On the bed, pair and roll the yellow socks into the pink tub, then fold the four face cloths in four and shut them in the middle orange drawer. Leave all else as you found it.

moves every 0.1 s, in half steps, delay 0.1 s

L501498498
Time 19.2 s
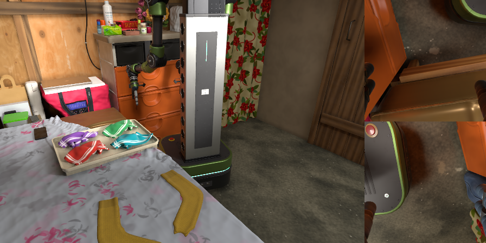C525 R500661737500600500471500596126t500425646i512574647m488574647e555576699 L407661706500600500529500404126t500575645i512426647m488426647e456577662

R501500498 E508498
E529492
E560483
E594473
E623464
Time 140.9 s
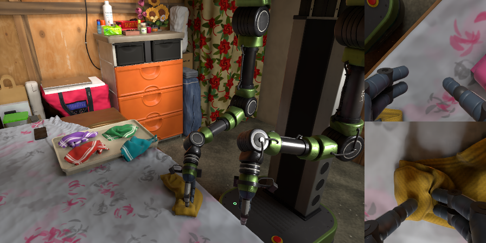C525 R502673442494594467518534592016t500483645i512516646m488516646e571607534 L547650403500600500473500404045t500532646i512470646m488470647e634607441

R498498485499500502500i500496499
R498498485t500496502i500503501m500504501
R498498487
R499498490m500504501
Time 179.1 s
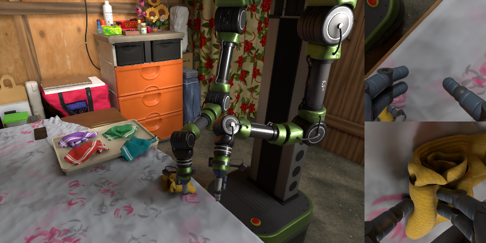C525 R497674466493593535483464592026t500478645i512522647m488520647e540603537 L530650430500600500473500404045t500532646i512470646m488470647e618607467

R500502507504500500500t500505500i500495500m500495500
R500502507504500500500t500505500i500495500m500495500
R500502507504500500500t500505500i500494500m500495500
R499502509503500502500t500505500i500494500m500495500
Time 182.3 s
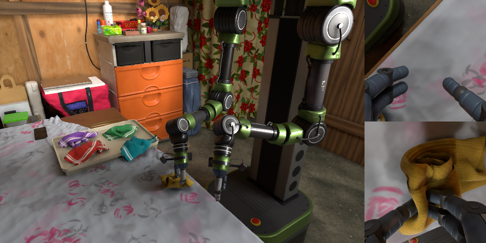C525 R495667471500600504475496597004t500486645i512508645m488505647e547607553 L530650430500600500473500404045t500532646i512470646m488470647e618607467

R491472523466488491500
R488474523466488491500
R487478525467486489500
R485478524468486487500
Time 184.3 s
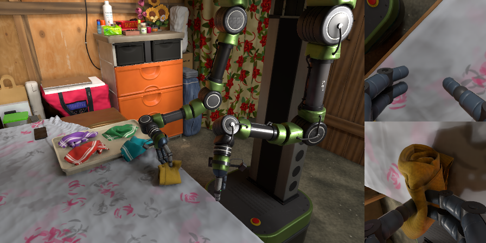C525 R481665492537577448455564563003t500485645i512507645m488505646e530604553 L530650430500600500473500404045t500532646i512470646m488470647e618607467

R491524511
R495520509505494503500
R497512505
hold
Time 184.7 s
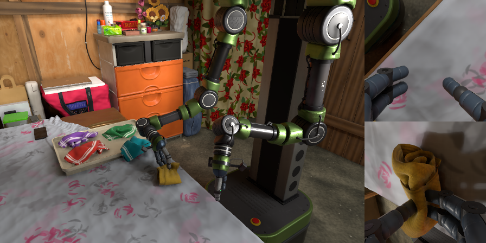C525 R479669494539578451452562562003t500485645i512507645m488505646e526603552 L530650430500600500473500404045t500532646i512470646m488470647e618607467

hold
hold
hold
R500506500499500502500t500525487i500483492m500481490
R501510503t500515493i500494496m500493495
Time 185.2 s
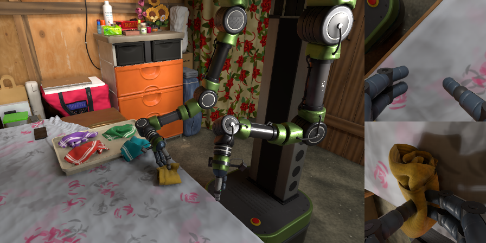C525 R479669494538579452451561562003t500485645i512507645m488505646e526603552 L530650430500600500473500404045t500532646i512470646m488470647e618607467

R497510505t500499499i500509501m500510500
R497504505501500503500t500491500i500516501m500518500
R496500507t500489501i500516502m500518501
R497498505t500489502i500512501m500515501
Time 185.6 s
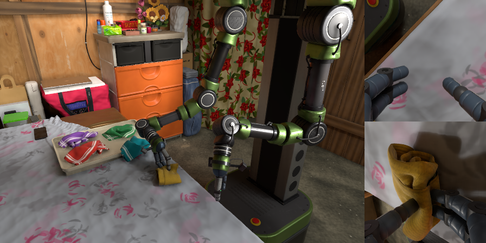C525 R478671495537579452451561562023t500479645i512519646m488519646e526603552 L530650430500600500473500404045t500532646i512470646m488470647e618607467

R497496505502500501500t500495501i500505501m500506501
R497496505503500502500t500499500i500501500m500501500
R496496507t500502500i500499500m500498500
R498496508503500502500
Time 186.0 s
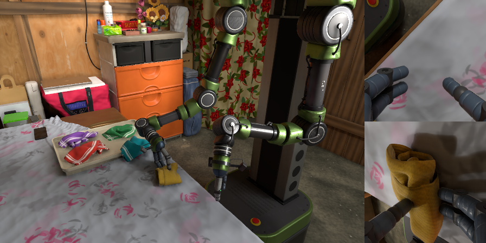C525 R478670496537580453450560563032t500475646i512524647m488524647e526603552 L530650430500600500473500404045t500532646i512470646m488470647e618607467

R493492512505502503500t500501500
R490486517507504507500
R485474524513506510500
R483464527518508513500
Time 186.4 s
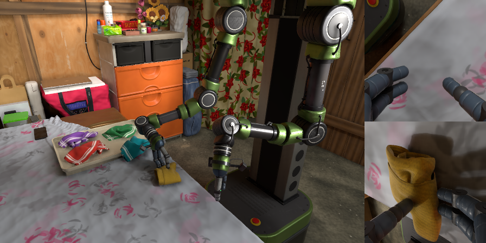C525 R476669499534583456449556566030t500476646i512524647m488523647e528603553 L530650430500600500473500404045t500532646i512470646m488470647e618607467

R482454526524514515500
R485448521526518516500
R488444516527522517500
R492440514527524517500
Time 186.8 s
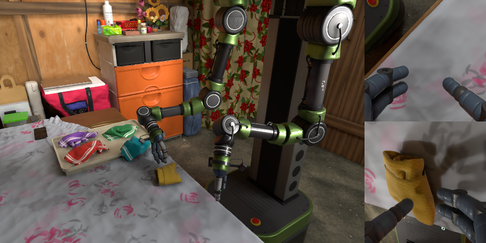C525 R473661503523591465451541577030t500476646i512524647m488523647e535605555 L530650430500600500473500404045t500532646i512470646m488470647e618607467

R493438515527526517500
R492438516528526515500
R489438522526526511500
R484438526523526509500
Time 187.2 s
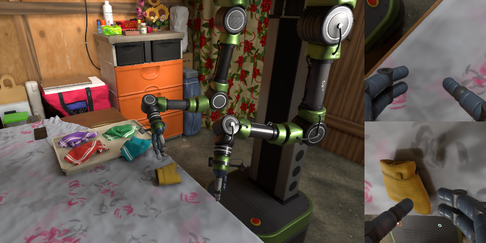C525 R471652505510597478460525588030t500476646i512524647m488523647e541606556 L530650430500600500473500404045t500532646i512470646m488470647e618607467

R480438532521526508500
R478440536520526505500
R476442539520524505500
R475446541520524505500
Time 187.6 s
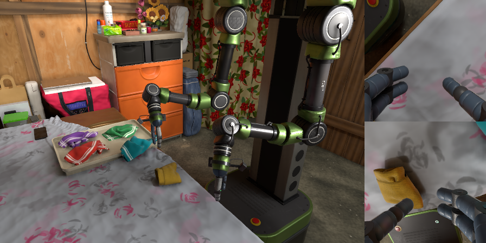C525 R467642511504599488473513595030t500476646i512524647m488523647e542606556 L530650430500600500473500404045t500532646i512470646m488470647e618607467

R475450541517522506500
R476454539516520505500
R479462534514516504500
R483470527511512502500
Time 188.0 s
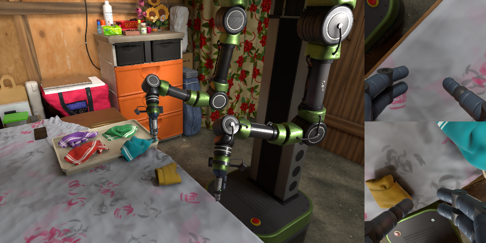C525 R463635518500600497484503599030t500476646i512524647m488523647e540606556 L530650430500600500473500404045t500532646i512470646m488470647e618607467

R491482518
R496490510
R500496504502502501500
hold
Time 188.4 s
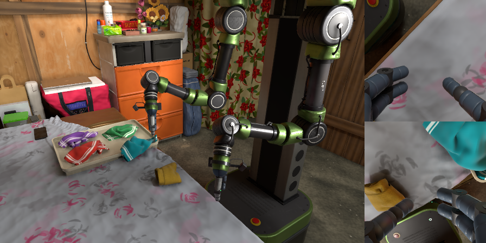C525 R461633520500600500487500599030t500476646i512524647m488523647e538606556 L530650430500600500473500404045t500532646i512470646m488470647e618607467

hold
hold
L496498507499498502500t500508500i500491500m500491500
L490496517501494503500t500517500i500483500m500483500
L481492528500488504500t500524500i500475500m500476500
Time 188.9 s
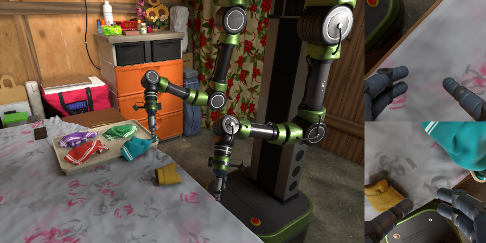C525 R461633520500600500487500599030t500476646i512524647m488523647e539606556 L530650430500600500474500404051t500535646i512467646m488466647e617607467

L474490535499484506500t500527500i500473500m500473500
L468490544498482508500t500524500i500475500m500478500
L465492549499480509500t500516499m500483499
L463492553499480509500
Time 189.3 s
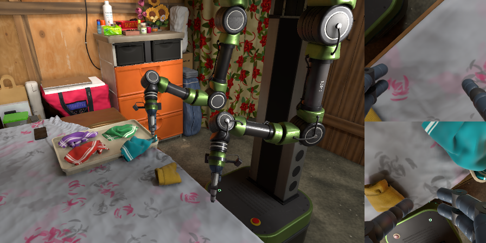C525 R461633520500600500487500599030t500476646i512524647m488523647e539606556 L525649436496600499482498402111t500565646i512436647m488437647e614607466

L462494551498480511500
L460496553498480511500t500501500
L460496553498478511500
L460496553499478509500
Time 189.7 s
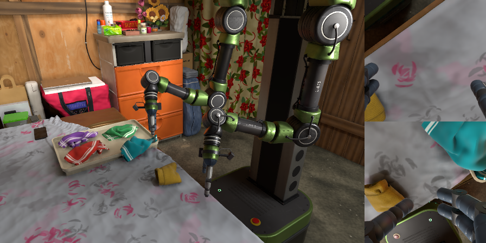C525 R461633520500600500487500599030t500476646i512524647m488523647e539606556 L518648444491600497493496400122t500570645i512431647m488431646e609607465

L463496553499478509500
L463496553499478509500
L463498553499478509500
L462498554499480509500
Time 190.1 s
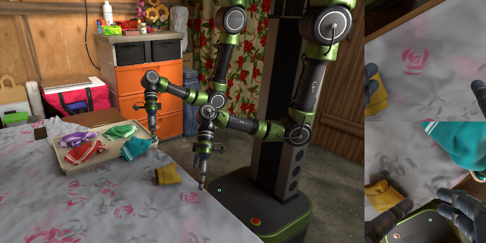C525 R461633520500600500487500599030t500476646i512524647m488523647e539606556 L512647453486599495506495400122t500570645i512431647m488431646e602606466

L462500554500482507500
L462500554501484505500
L463502553502484504500
L463502553502484504500
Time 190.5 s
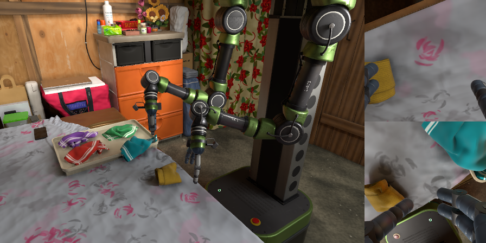C525 R461633520500600500487500599030t500476646i512524647m488523647e539606556 L505648461483598493517495402122t500570646i512431647m488431646e595605468

L465504554502484504500
L464506555504486505500
L464506555504486505500
L465508554502486504500
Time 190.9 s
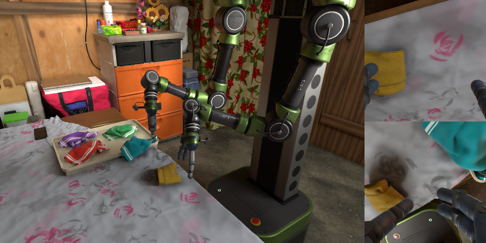C525 R461633520500600500487500599030t500476646i512524647m488523647e539606556 L499648470482598492525497403122t500570646i512431647m488431646e587604471

L463508553502486504500
L463510553502486504500
L463514553504484505500
L466516552503482507500
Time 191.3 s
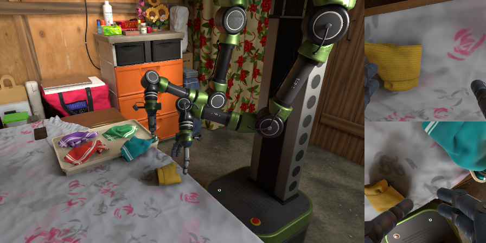C525 R461633520500600500487500599030t500476646i512524647m488523647e539606556 L493650479480598492533499406122t500570646i512431647m488431646e579601475

L466520547503480507500
L467528543503480507500
L469536532502482504500
L475546522502486504500
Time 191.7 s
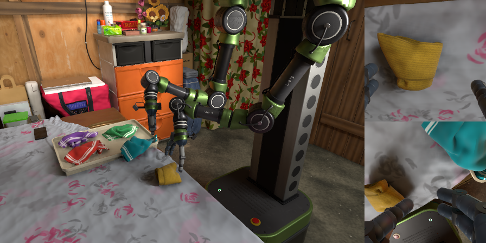C525 R461633520500600500487500599030t500476646i512524647m488523647e539606556 L487654486478597491543501410122t500570646i512431647m488431646e572597479

L478554513
L484560507
L487562502
L489560498
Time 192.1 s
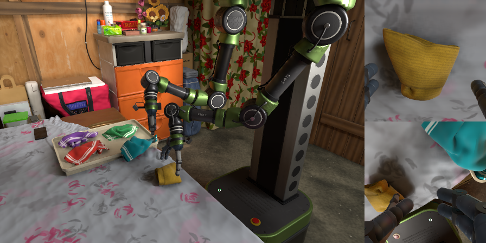C525 R461633520500600500487500599030t500476646i512524647m488523647e539606556 L483663488478597490548502412122t500570646i512431647m488431646e567595481

L492556498
L493546496
L497536498
hold
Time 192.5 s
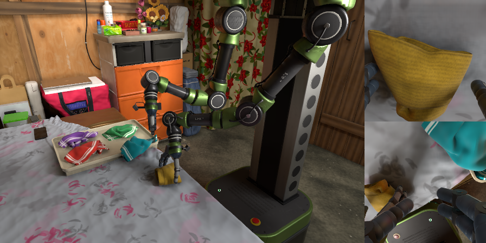C525 R461633520500600500487500599030t500476646i512524647m488523647e539606556 L481672488478597490548502412122t500570646i512431647m488431646e563592482

hold
L501502498
hold
hold
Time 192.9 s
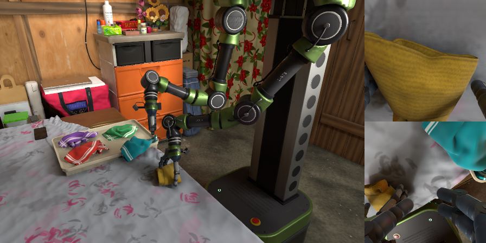C525 R461633520500600500487500599030t500476646i512524647m488523647e539606556 L481674488477597491547502412122t500570646i512431647m488431646e563592482

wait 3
L501498498
hold
hold
Lt500492500i500508500m500509500
Lt500488500i500512500m500513500
Lt500488500i500511500m500512500
Lt500489500i500511500m500512500
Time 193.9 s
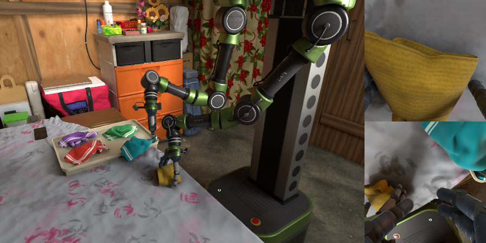C525 R461633520500600500487500599030t500476646i512524647m488523647e539606556 L481674488477597491547503412104t500561646i512440647m488441647e563592482

Lt500489500i500511500m500513500
Lt500489500i500511500m500513500
Lt500489500i500511500m500512500
Lt500489500i500512500m500512500
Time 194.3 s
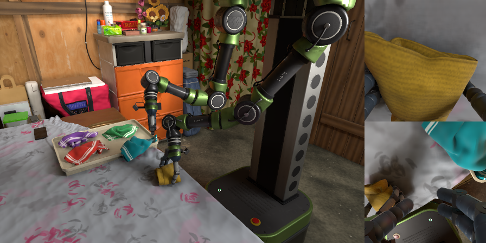C525 R461633520500600500487500599030t500476646i512524647m488523647e539606556 L481674488477597491547503412079t500549646i512452647m488454646e563592482

Lt500489500i500512500m500512500
Lt500488500i500512500m500512500
Lt500488500i500512500m500511500
Lt500489500i500510500m500505500
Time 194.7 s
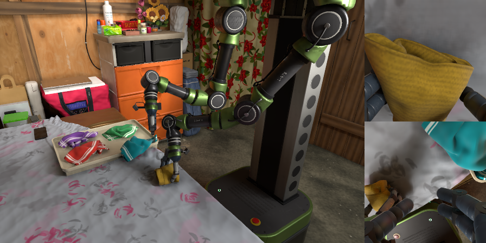C525 R461633520500600500487500599030t500476646i512524647m488523647e539606556 L481674488477597491547502412053t500536646i512465647m488468647e563592482

Lt500494500i500505500m500505500
Lt500495498i500504499m500504499
Lt500485495i500512497m500513497
Lt500478492i500517495m500517495
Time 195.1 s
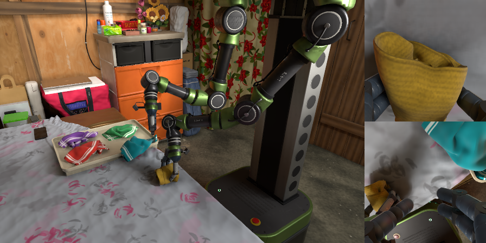C525 R461633520500600500487500599030t500476646i512524647m488523647e539606556 L481674488477597491547502412038t500528645i512472647m488474646e563592482

Lt500484495i500513497m500513497
Lt500494499i500506499m500506499
Lt500501502i500502501m500502501
Lt500503503i500500501m500500501
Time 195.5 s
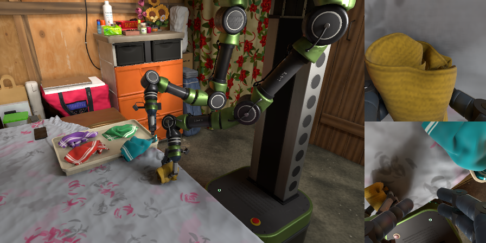C525 R461633520500600500487500599030t500476646i512524647m488523647e539606556 L481674488477597491547503412014t500515642i512483645m488484644e563592482

Lt500503502i500499501m500500501
Lm500500501
Lt500501501
L503500499t500502501i500499501m500500501
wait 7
Lt500501501
L501500498
hold
hold
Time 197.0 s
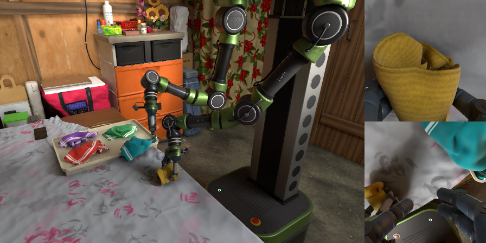C525 R461633520500600500487500599030t500476646i512524647m488523647e539606556 L481674487477597491547502412022t500520646i512481646m488482647e563592482

L503500499t500499500
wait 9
L503500499501502498500
hold
hold
hold
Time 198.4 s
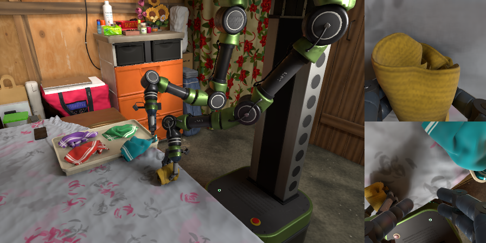C525 R461633520500600500487500599030t500476646i512524647m488523647e539606556 L481674487478597491547502412021t500520645i512481646m488482647e563592482

hold
L504486500
L507468500
L513446498
L516428496501498503500i500501500
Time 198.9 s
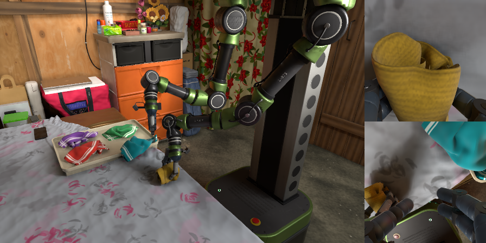C525 R461633520500600500487500599030t500476646i512524647m488523647e539606556 L482672487478597491547502412022t500520646i512481647m488482647e565594481

L521416489498500503500
L522410479496502507500
L527412463493504507500
L531418449493504507500
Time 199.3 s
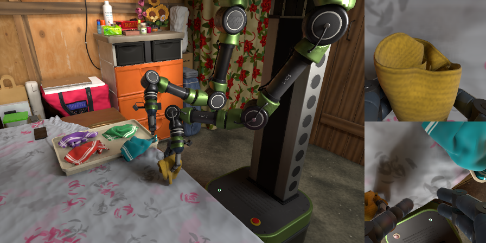C525 R461633520500600500487500599030t500476646i512524647m488523647e539606556 L485659486476597490546503411021t500520646i512481647m488482647e573598478

L538426439490504508500
L540434431490504508500
L543442426490504508500
L546448420492504509500
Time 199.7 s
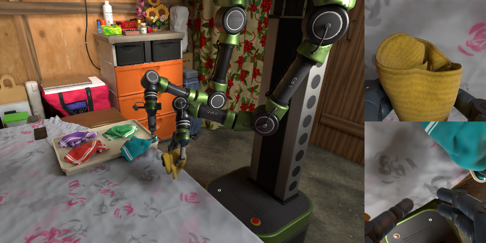C525 R461633520500600500487500599030t500476646i512524647m488523647e539606556 L490647476471595487544501410021t500520646i512481647m488482647e582602474

L547458416493504507500
L548466414491502506500
L545472410
L542478408
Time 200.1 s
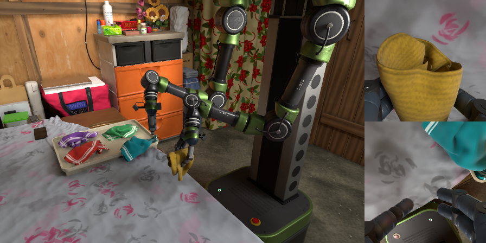C525 R461633520500600500487500599030t500476646i512524647m488523647e539606556 L498640462467593484542499409021t500520646i512481647m488482647e593605469

L537480405497498501500
L535482404
L532484402498498499500
L530484401497498498500
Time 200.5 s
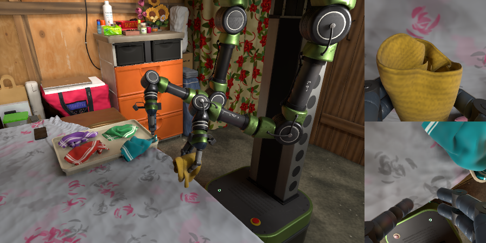C525 R461633520500600500487500599030t500476646i512524647m488523647e539606556 L504637447467593482543498410021t500520646i512481647m488482647e599606466

L525486401
L525488401496496500500
L524488400
L524490400
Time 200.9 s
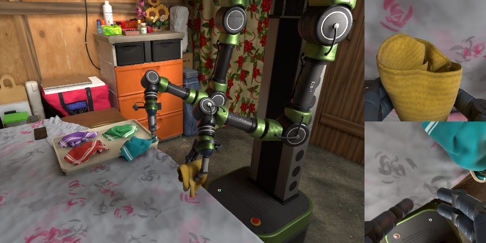C525 R461633520500600500487500599030t500476646i512524647m488523647e539606556 L508635431468593481544497410021t500520646i512481647m488482647e601606464

L522490399498498499500
L522492399498498499500
L523492401498496499500
L523492401
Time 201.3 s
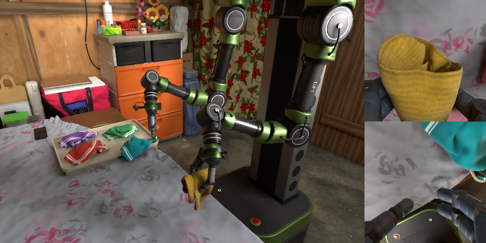C525 R461633520500600500487500599030t500476646i512524647m488523647e539606556 L511634415469593480545496411021t500520646i512481647m488482647e601606463

L525492401496496500500
L525494401
L528496400
L528498400498498499500
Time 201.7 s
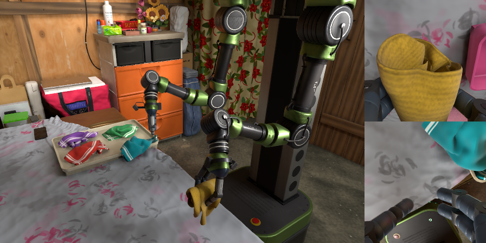C525 R461633520500600500487500599030t500476646i512524647m488523647e539606556 L515633399469593479546495411021t500520646i512481647m488482647e600606460

L532500402498496499500
L532500402498496499500
L534502401498494499500
L535504404499494497500
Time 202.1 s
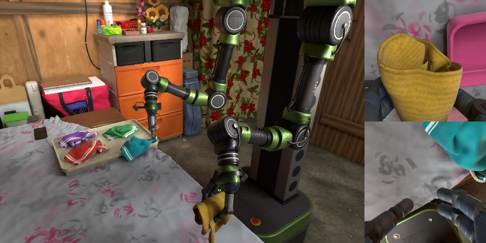C525 R461633520500600500487500599030t500476646i512524647m488523647e539606556 L520633383470593478548495412021t500520646i512481647m488482647e597605456

L535506404499494497500
L535508404501494498500
L537512405501494498500
L537512405501494498500
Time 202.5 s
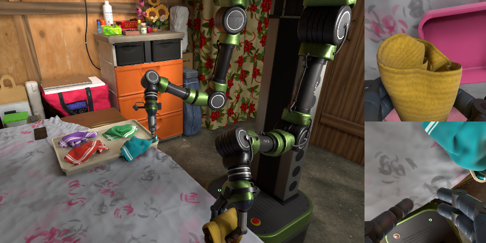C525 R461633520499600500487500599030t500476646i512524647m488523647e539606556 L526635367472593478550495414021t500520646i512481647m488482647e594604450

L536512410501494498500
L535512416499494497500
L529510429498494499500
L523510446
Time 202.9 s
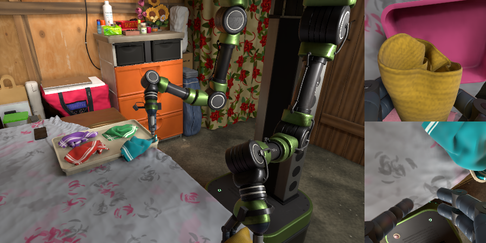C525 R461633520499600500487500599030t500476646i512524647m488523647e539606556 L532637352474594478553495415021t500520646i512481647m488482647e592602443

L514504466
L508502484500498500500
hold
hold
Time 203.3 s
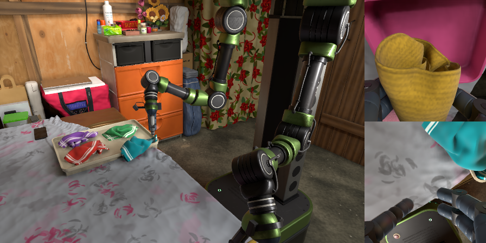C525 R461632520499600500487500599030t500476646i512524647m488523647e539606556 L534638347474594477554495416021t500520646i512481647m488482647e592602441

L502498501
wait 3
L501498503
hold
hold
L499500502
L496504502501500498500
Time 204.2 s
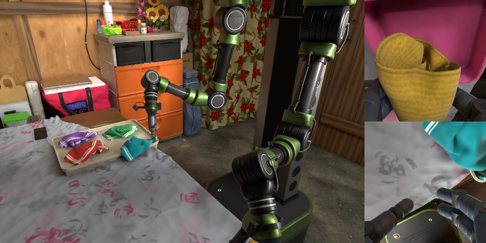C525 R461632520499600500487500599030t500476646i512524647m488523647e539606556 L534638347474594477555495416021t500520646i512481647m488482647e592602441

L496508502
L493510503501498498500
L493512503503498499500
L493512503503498499500
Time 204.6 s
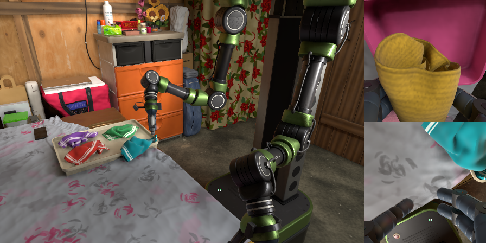C525 R461633520499600500487500599030t500476646i512524647m488523647e539606556 L533640347476594478555495417021t500520646i512481647m488482647e591601441

L495512501504498498500
L495512501
L495512501502498497500
L496512502
